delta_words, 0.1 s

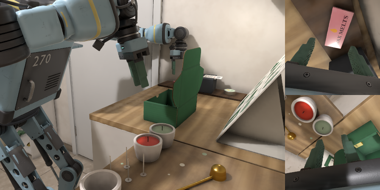R -3 155 616, 27 96 -2, -43 14 89, 36. L 216 246 1218, 2 100 -8, 96 0 26, 69. Base. Camera 1185, 0 30 95, 100 -1 0

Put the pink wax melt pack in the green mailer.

R right 0 L right 9 down 36 away 2 tipaway 3 tipleft 1 close 5 B500500500
